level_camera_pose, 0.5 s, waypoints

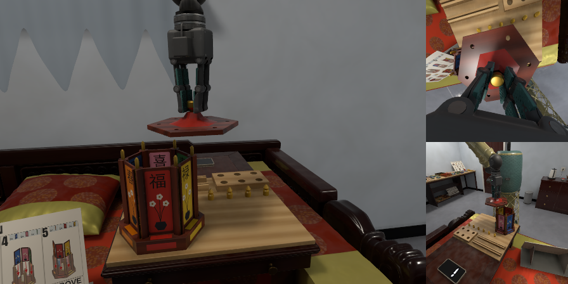R -44 65 583, 1 100 0, 93 -1 -36, 23. Base. Camera 599, 0 25 97, 100 1 0
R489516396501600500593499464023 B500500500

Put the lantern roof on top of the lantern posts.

R469521393500600500593500464014
